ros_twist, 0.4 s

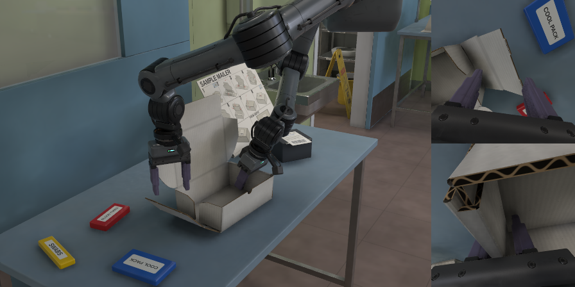R 310 54 875, 36 -23 -90, 55 84 0, 30. L 479 348 1003, 0 0 -100, 92 40 0, 67. Base. Camera 252 1482 1574, 9 -92 -37, -100 -9 -2

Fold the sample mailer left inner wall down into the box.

right_twist: {linear: {x: 0.000, y: 0.000, z: 0.000}, angular: {x: 0.00, y: 0.00, z: 0.00}}
right_gripper: {position: 0.030}
left_twist: {linear: {x: 0.109, y: 0.163, z: -0.052}, angular: {x: -0.01, y: 0.00, z: 1.20}}
left_gripper: {position: 0.067}
cmd_vel: {linear: {x: 0.000, y: 0.000}, angular: {z: 0.000}}
